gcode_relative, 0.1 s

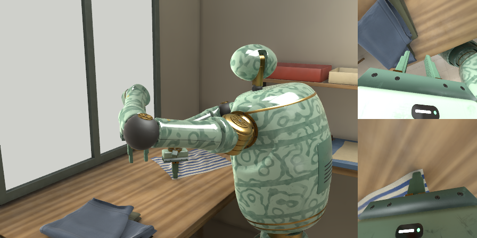R 530 -78 14, 1 0 -100, 70 72 0, 0. L 424 308 238, -1 0 -100, -66 -75 1, 40. Base. Camera -349 1257 685, 52 -82 -25, -84 -54 -1

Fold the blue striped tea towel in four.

T1 G91 G1 X-0.1 Y13.3 Z0.0
